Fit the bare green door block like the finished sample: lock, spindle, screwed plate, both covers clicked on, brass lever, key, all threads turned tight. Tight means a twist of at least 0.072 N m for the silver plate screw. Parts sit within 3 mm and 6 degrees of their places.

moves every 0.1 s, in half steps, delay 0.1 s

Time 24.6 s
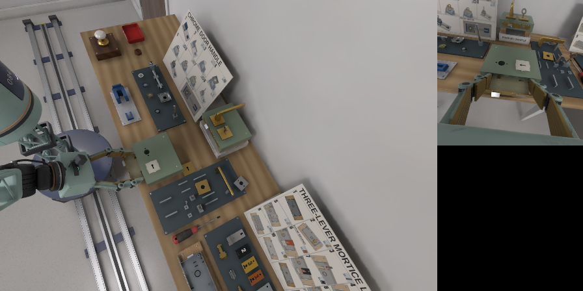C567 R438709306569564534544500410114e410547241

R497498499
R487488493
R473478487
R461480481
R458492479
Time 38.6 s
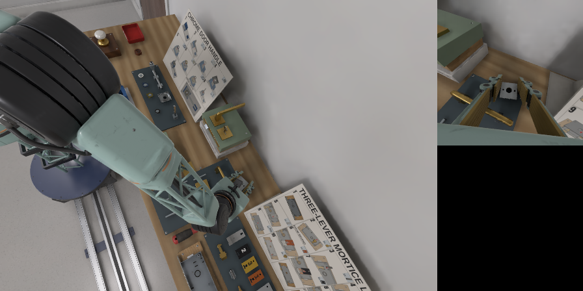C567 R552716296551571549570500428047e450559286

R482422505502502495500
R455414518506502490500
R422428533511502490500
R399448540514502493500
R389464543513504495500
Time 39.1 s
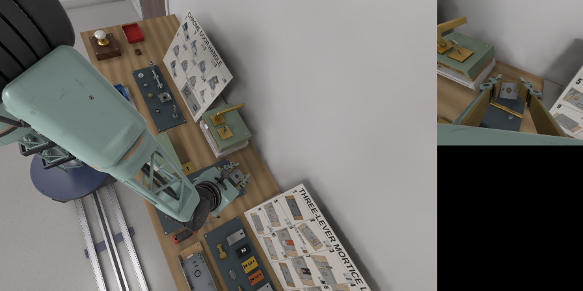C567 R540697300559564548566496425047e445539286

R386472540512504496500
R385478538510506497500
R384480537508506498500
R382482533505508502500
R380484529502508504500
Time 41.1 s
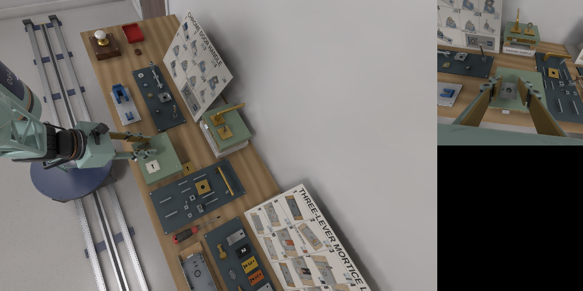C567 R452694323564570531544500410047e430524273

R500524500
R500528500
R500526500
R500520500
R500514500
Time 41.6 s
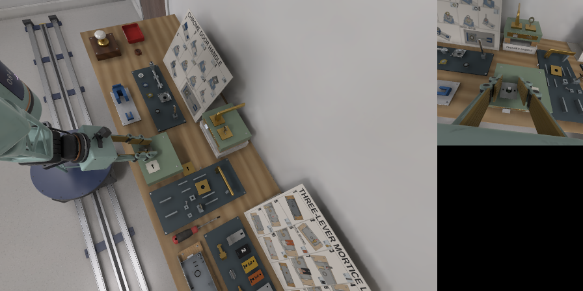C567 R452701323564570531544500410047e432530271

hold
hold
R500504500499500503510
R500504500498500501508
R500504500500500500500
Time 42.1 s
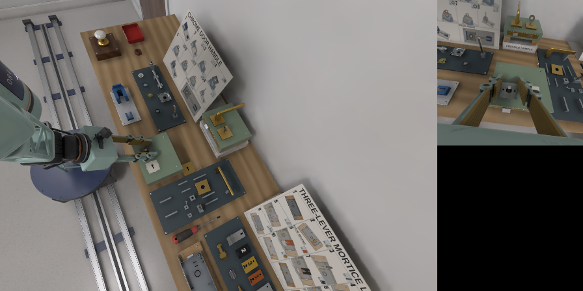C567 R452701323564571531544500410049e433532271

hold
hold
hold
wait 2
R491472496
R488446490498496501490
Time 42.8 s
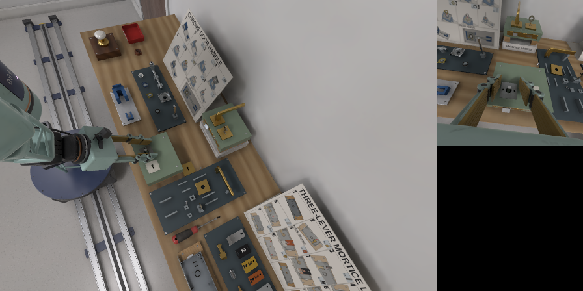C567 R452701323564570531544500410055e433532271

R525446483489480505461
R574468478479464508500
R592488482472450512500
R581500488466442513500
R573508490464440514500
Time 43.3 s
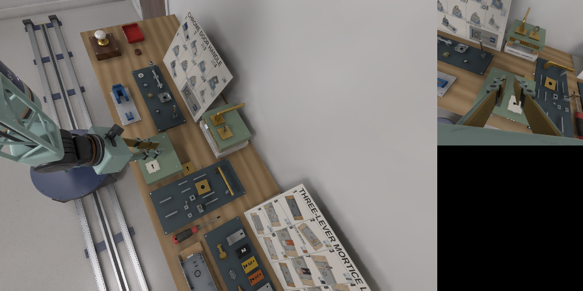C567 R463692319552577536565492424016e428509282

R562510493468446512500
R549508495471454508500
R544508498474460506500
R538510499476464506500
R533510499478466505500
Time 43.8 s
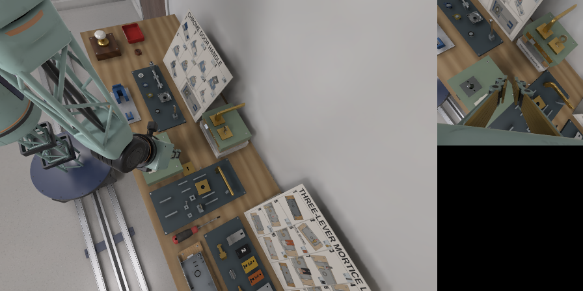C567 R479694317526591533594484468016e435502300

R531508500480470505500
R530510498480472505500
R528512497480472505500
R529512499482472505500
R530512498482472505500
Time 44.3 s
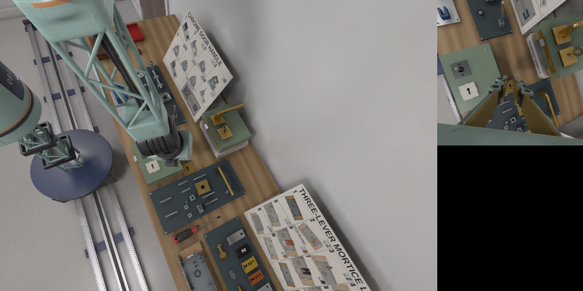C567 R487697316513597522599487501016e441504311

R530514498482472505500
R532518497482472505500
R540526495480470505500
R548532493480466505500
R545546495482472505500
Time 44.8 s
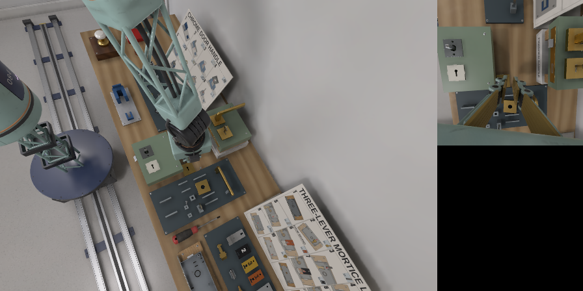C567 R497702315503600509595494530016e448510321

R533558494487484502500
R519552497493492499500
R506526499
R497504499
hold
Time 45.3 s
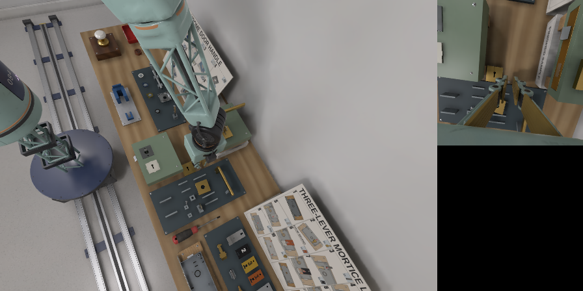C567 R505713314499600501590501544016e455523326

hold
hold
R500510500
R500522500
R498524501
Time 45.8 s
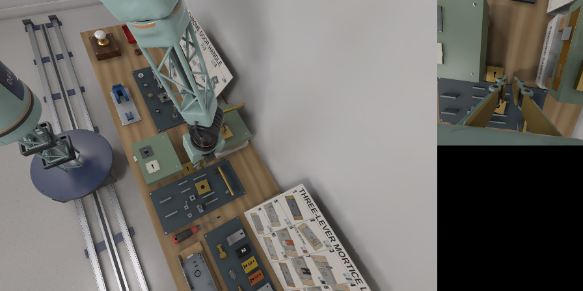C567 R505714314500600500590500544016e455523326

R498520501
hold
R500504500
hold
R500500500500500500484
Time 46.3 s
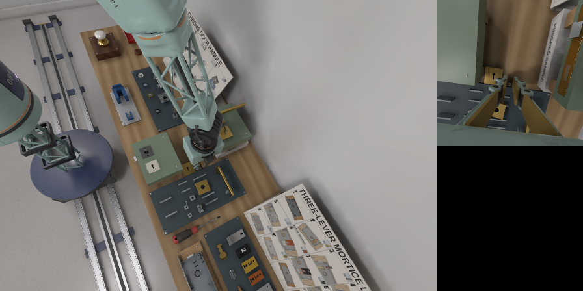C567 R505718314500600500590500544016e456526326

hold
hold
hold
hold
hold
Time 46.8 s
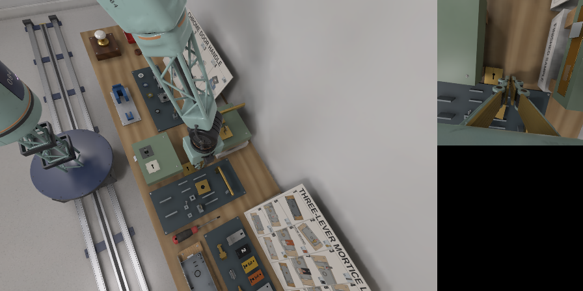C567 R505718314500600500590500544002e456526326

hold
hold
R500478500
R497456499
R487442497512506501500
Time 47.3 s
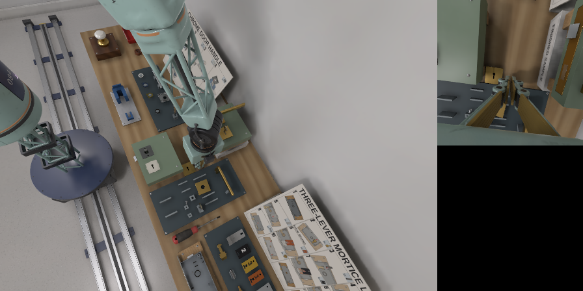C567 R505715314501600500590499544002e456525326

R478446493524512503500
R477456489534514505500
R476468492540516504500
R475476490547520503500
R470476486557526502500
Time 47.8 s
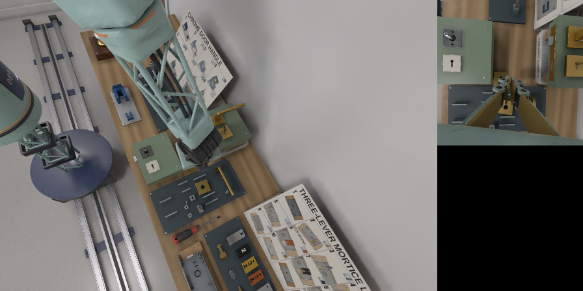C567 R499703312499597523595493532002e448516314

R467476483568530501500
R463480481575532502500
R459484481580534502500
R454486481581536501500
R448490482579536500500
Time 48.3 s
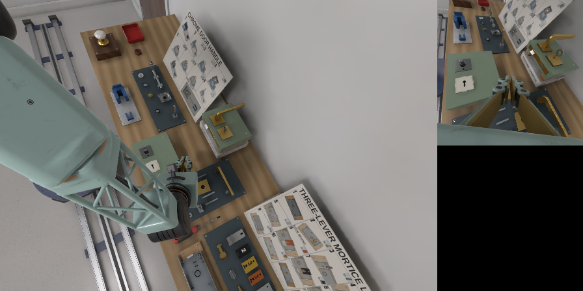C567 R488697308510568573599488497002e438530279

R440494483577536501500
R443508484565530500500
R452530489545520500500
R470534498525508501500
R487520502
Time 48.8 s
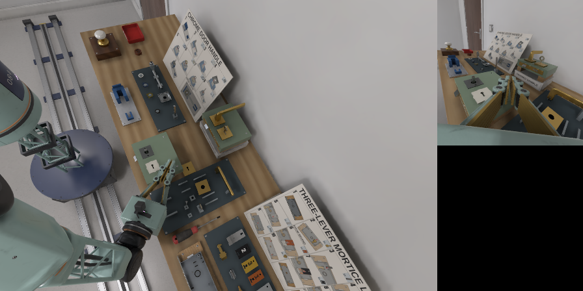C567 R474699304531523592595499468002e425564250

R497504499500500500500
hold
hold
R500506500
R500512500
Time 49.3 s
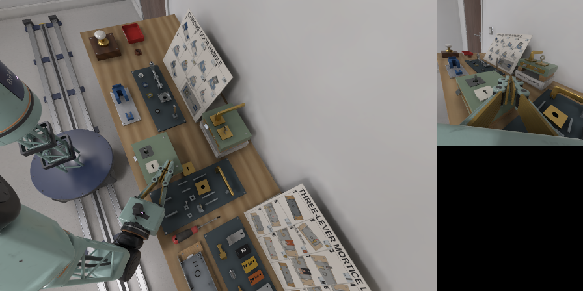C567 R473701304532521592595500468002e424569248

R500512500
R500508500500500500510
R500504500
hold
hold
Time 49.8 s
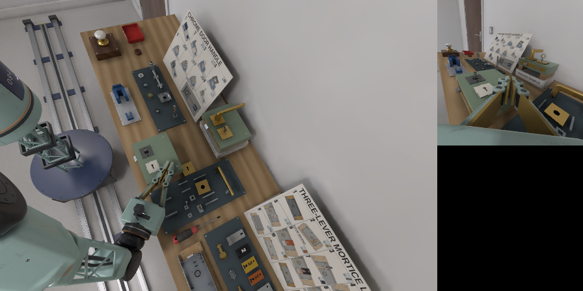C567 R474703304531521593595500468007e424572248

hold
hold
hold
hold
hold
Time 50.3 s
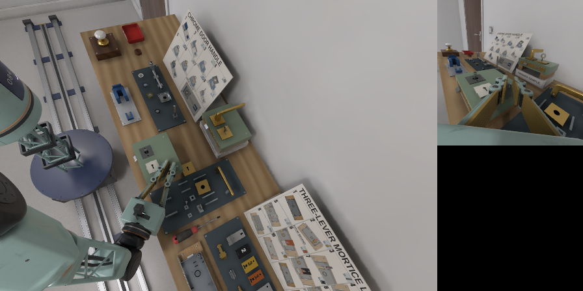C567 R474703304531521593595500468016e424571248

R500498500498500501500
R504480503488492511500
R507462505473484523500
R509464509459480530500
R510478511452478533500
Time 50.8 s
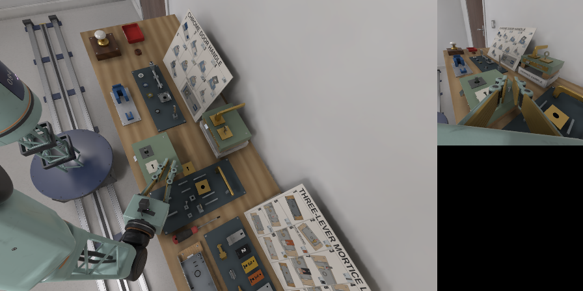C567 R474698305522535591596507474016e426560252

R511484512448478535500
R509488513441482534500
R507488514434486529500
R508488516432488525500
R507488514433492518500
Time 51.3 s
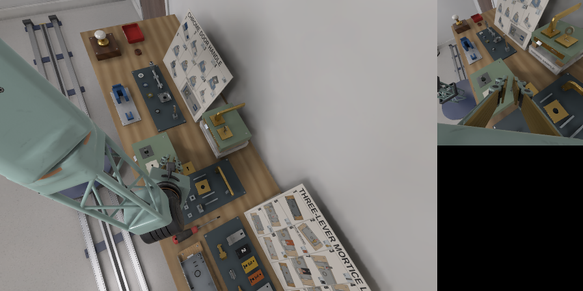C567 R476694308495578563595523479016e436526279

R505490513434494511500
R502490513438498502500
R504496512447502493500
R503498510454502490500
R502510508463504490500
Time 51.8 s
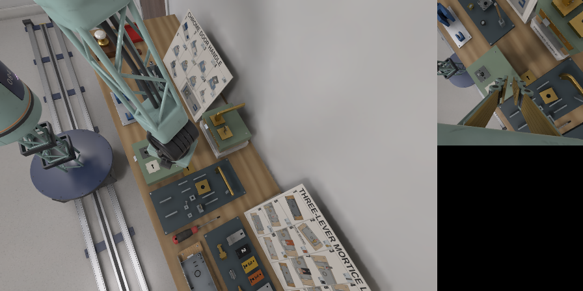C567 R477693311492598516594513469016e440502312

R502528508473506487500
R500530504484504490500
R499514503
hold
hold
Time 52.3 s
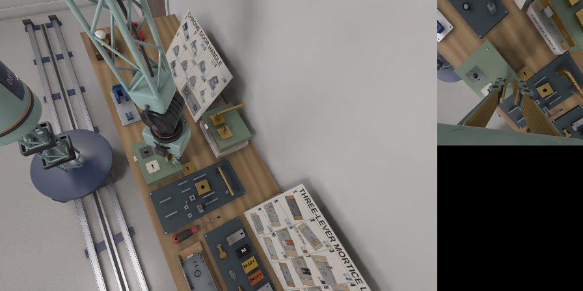C567 R477697313500600500593500464016e442500323

R502514499500502500500
R502526499
R502528499
R500520500
R498512501
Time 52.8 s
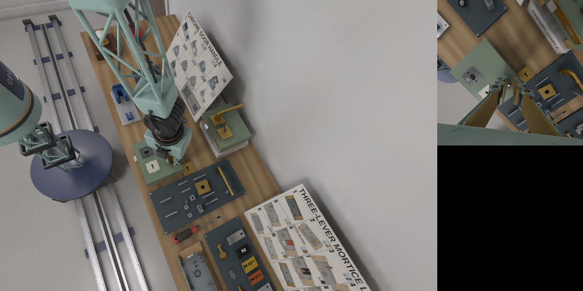C567 R477702312500600500593500464016e445504322

hold
R500504500
R500504500500500500492
R500504500500500500492
R500504500500500500492
hold
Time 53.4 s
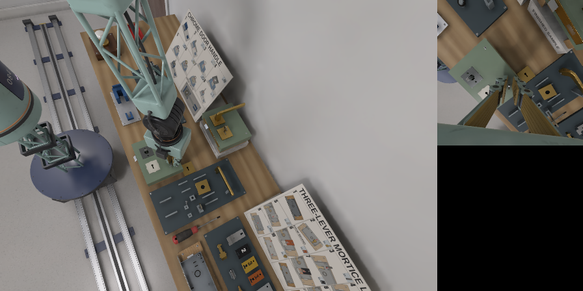C567 R477703312500600500593500464010e445505322

hold
hold
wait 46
R496480502500496500500
R492458506499484503500
R475446517498452514500
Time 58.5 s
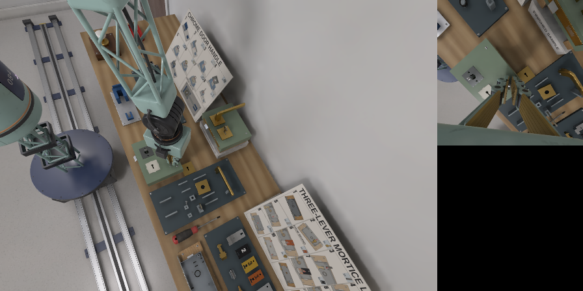C567 R476700313500600500594500466008e444504322

R461450524496420527500
R455464523492406533500
R455472518490404539500
R458482515488404542500
R462488513485406546500
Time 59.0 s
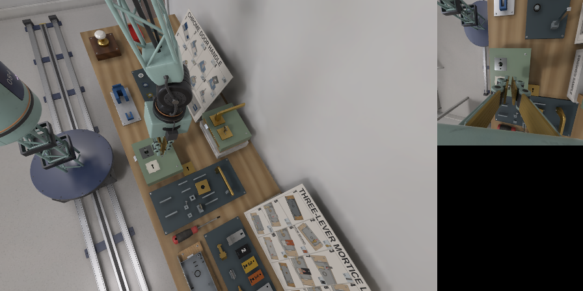C567 R466689318479597486588525541008e443496335

R462490513482408549500
R467492510481410550500
R471494508480412553500
R471496508476412555500
R476498510474414558500
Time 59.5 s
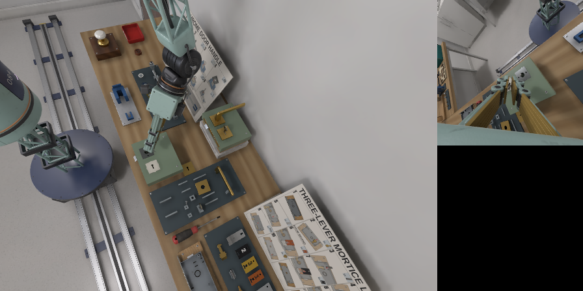C567 R456687321466579449511557581008e451505361

R479498511472416559500
R483502511470418560500
R484506513469420563500
R485510514467422564500
R484514517466424565500
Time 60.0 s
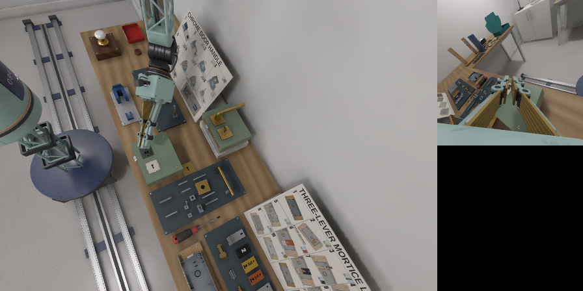C567 R451687324486547413425552541008e458527393

R486524521464426566500
R487534522465430563500
R487548518472444550500
R491554513481464534500
R496538506490482516500
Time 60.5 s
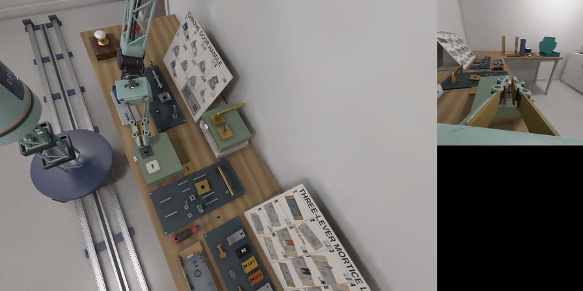C567 R447696329524523406403505477008e460560420

hold
R497502499501500502500
hold
hold
R499500498
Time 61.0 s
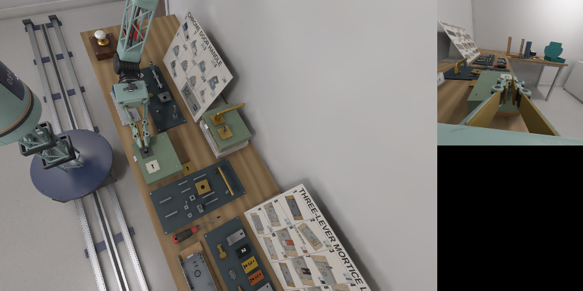C567 R447700329527522406404500472008e460570423

R501504497
R499510498
R500512500
R501508502
hold
